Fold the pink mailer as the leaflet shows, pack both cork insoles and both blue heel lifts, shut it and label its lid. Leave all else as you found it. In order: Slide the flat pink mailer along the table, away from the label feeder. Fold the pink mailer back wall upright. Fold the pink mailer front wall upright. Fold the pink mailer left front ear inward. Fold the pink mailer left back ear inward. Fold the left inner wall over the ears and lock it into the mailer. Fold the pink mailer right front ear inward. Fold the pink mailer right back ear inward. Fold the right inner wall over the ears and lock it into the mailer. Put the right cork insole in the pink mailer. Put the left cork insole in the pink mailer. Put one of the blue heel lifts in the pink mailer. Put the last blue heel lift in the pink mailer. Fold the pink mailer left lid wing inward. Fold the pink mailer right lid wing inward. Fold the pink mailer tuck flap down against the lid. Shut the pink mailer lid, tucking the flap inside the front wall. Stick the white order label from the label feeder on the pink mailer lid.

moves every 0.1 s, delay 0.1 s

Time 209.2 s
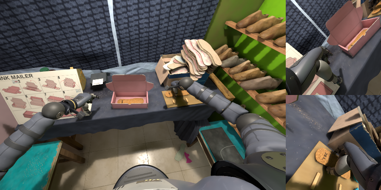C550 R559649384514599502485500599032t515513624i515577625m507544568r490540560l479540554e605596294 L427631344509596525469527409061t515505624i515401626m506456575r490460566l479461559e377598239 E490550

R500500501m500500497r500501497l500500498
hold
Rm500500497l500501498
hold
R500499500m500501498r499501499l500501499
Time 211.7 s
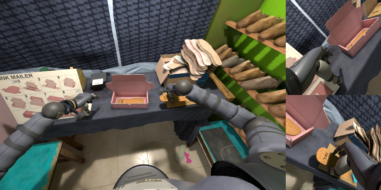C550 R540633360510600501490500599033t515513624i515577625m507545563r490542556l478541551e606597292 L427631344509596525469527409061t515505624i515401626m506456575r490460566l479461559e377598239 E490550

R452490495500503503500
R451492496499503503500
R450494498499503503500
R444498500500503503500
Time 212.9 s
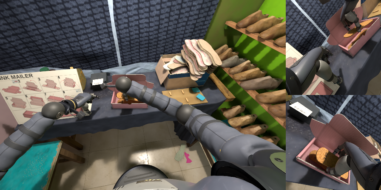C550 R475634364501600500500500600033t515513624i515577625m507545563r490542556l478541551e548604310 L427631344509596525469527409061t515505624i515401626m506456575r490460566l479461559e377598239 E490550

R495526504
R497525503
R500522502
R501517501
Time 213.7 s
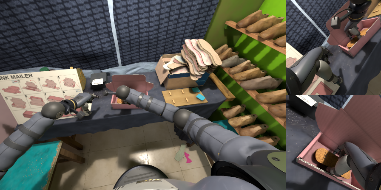C550 R473648365501600500500500600033t515513624i515577625m507545563r490542556l478541551e547607306 L427631344509596525469527409061t515505624i515401626m506456575r490460566l479461559e377598239 E490550

hold
Rt500504500i500495500r500501500
Rt500501500i500499500r500500499
Rt500498500i500501500r500499500
Rt500497500i500503500r500499500
hold
Rr500501500
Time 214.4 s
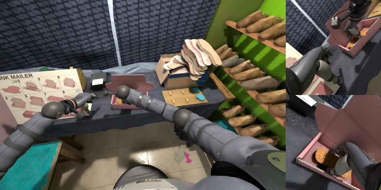C550 R473648365501600500500500600036t515511624i515579626m507545563r490541556l478541551e547607306 L427631344509596525469527409061t515505624i515401626m506456575r490460566l479461559e377598239 E490550

R500499500
R500496500t500498500
R500495500
Ri500502500
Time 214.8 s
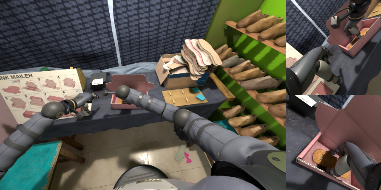C550 R473646365501600500500500600036t515511624i515579626m507545563r490542556l478541551e547607306 L427631344509596525469527409061t515505624i515401626m506456575r490460566l479461559e377598239 E490550

Rt500497500
hold
Ri501502499
R500499500t500509500i500492500m500499511r500498510l501498509
R500498500t500512500i500489500
R500497500t500512500
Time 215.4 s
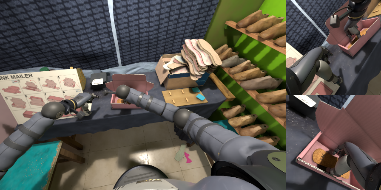C550 R473646365501600500500500600031t515514625i515576626m507544568r490540561l479540555e547607307 L427631344509596525469527409061t515505624i515401626m506456575r490460566l479461559e377598239 E490550

R500495500t500505500
R500492500t500503499i500495499r500501500l500500499
R500487499t500501500i500499500l500499500
R501483499i500497499l500500499
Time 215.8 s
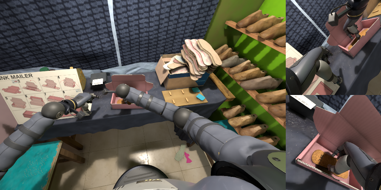C550 R473643365500600500500500600018t515523624i515567625m507544574r490540566l479539559e547606307 L427631344509596525469527409061t515505624i515401626m506456575r490460566l479461559e377598239 E490550

R501481498t500505499i500495499m500500499r500500498l500500499e502493506
R501481496t500501500i499500500m500500501r500499500l500501500
R503482494t500502500i500503500l500500501
R504484493i500504501
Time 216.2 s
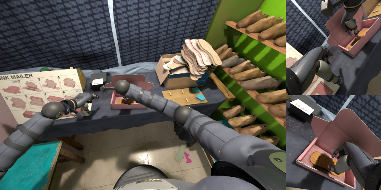C550 R474636364500600500500500600014t515525624i515565625m507544574r490540565l479539559e548604309 L427631344509596525469527409061t515505624i515401626m506456575r490460566l479461559e377598239 E490550

R505488493r500500501
R504492495
R502497497
hold
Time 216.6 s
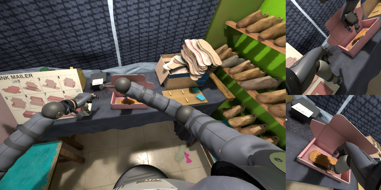C550 R475631361500600500500500600016t515525624i515568626m507544575r490540566l478539560e549604309 L427631344509596525469527409061t515505624i515401626m506456575r490460566l479461559e377598239 E490550

hold
hold
R509500500500499500500t500492500i500508500
R521500499500497499500t500483500i500516500
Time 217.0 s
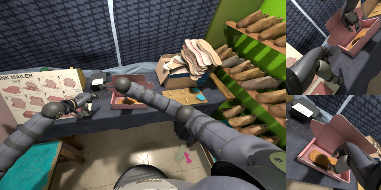C550 R477631361501600500499500600017t515524624i515569626m507544575r490540566l478539560e550604309 L427631344510596525469527409061t515505624i515401626m506456575r490460566l479461559e377598239 E490550

R538500497500496498500t500479500i500521500
R552500495500495498500e551502495
R567500494500493497500e566498490
R578500494500491496500e575493483
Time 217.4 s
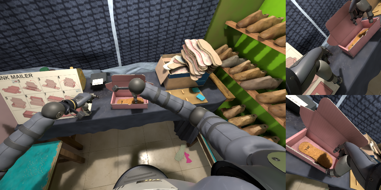C550 R494631360503600500493500600047t515505624i515589626m507544575r490540566l478539560e564605308 L427631344510596525469527409061t515505624i515401626m506456575r490460566l479461559e377598239 E490550

R586500494500490495500e582486474
R591500494500490495500e585476467
R593499494501490495500e584464460
R592499495501489495500
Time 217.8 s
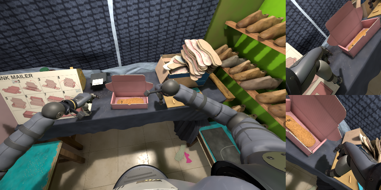C550 R536631357511599503477500597049t515503624i515590626m507544575r490540566l478539560e607595292 L427631344510596525469527409061t515505624i515401626m506456575r490460566l479461559e377598239 E490550

R588499496501489495500
R583500498501490495500
R572500501502491495500
R561500504502491496500
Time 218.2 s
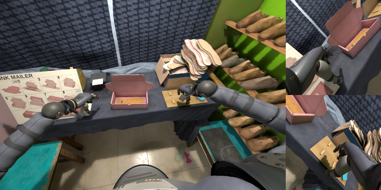C550 R568631356517598506463501593049t515503624i515590626m507544575r490540566l478539560e626578278 L427631344510596526469527409061t515505624i515401626m506456575r490460566l479461559e377598239 E490550

R551501507502491496500
R545504510502491496500
R541508513502491496500
R539510516502491496500
